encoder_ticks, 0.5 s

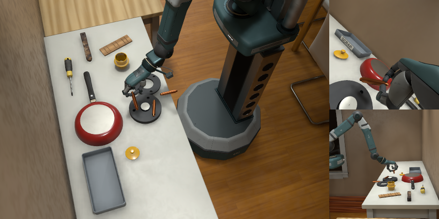R joints -12 45 121 -40 7, 603 131 93, 28 13 -95, 95 10 29, 1, tips 17 35 106, 18 58 108, 6 45 63. Torso joints 755. Base. Camera 793 875 1293, -21 -46 -87, -92 39 2
1916,2559,3427,1590,2127,1,17,35,106,18,58,108,6,45,63,755,0,0,2048

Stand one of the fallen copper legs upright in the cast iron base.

1891,2542,3431,1567,1871,0,20,54,95,22,40,96,6,45,63,755,0,0,2048
